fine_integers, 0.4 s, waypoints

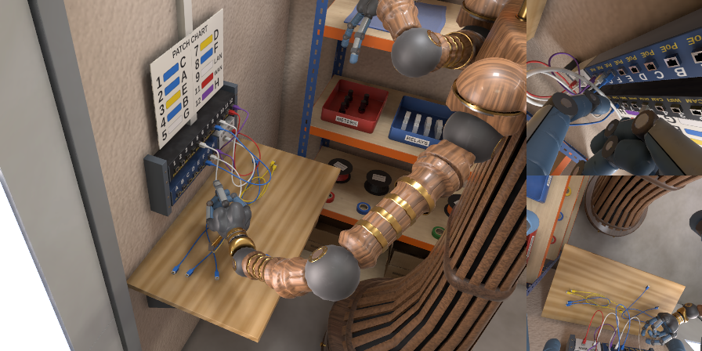R 356 -165 592, -20 14 -97, 43 90 5, 195, tips 0 -118 175, 118 0 175, 0 125 171, -125 0 171. L 719 218 215, 64 -76 8, 76 62 -18, 0, tips 0 -21 146, 20 0 179, 0 24 105, -20 0 179. Base. Camera 266 1226 1254, 22 -72 -66, -94 -34 5
35645,-16525,59227,-6417,-28417,-1453,19540,0,-11771,17467,11764,30,17488,1,12493,17084,-12488,-11,17110,71851,21790,21496,5249,14574,-8449,0,0,-2129,14635,2015,-7,17911,0,2394,10472,-2018,42,17874,0,0,0

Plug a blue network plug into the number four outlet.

35637,-16514,59233,-6418,-28424,-1450,19540,0,-11850,17461,11769,31,17482,1,12444,17121,-12493,-10,17104,70206,22324,21818,1841,15126,-8481,0,0,-2591,13993,2002,-15,17912,0,2543,11132,-2095,55,17833,4,1,4
